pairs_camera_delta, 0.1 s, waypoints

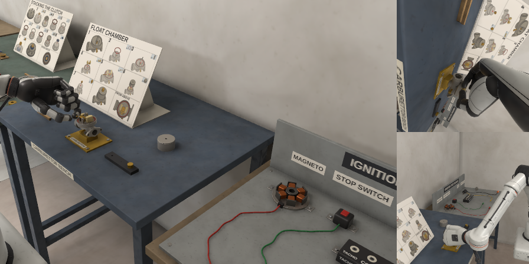R -402 -45 1294, 81 55 -20, 42 -31 85, 0, tips 24 52 154, 26 82 157, 9 62 105, -14 57 94, -31 55 85. Camera 717, 4 -86 -51

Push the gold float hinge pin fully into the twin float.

position x=+3 y=-1 z=-4 rotation rx=-0.2 ry=-0.4 rz=+0.0 thumb thumb_x=+0 thumb_y=+0 thumb_z=+0 index index_x=+1 index_y=+0 index_z=+0 middle middle_x=+0 middle_y=+1 middle_z=+0 little little_x=+1 little_y=+0 little_z=+0
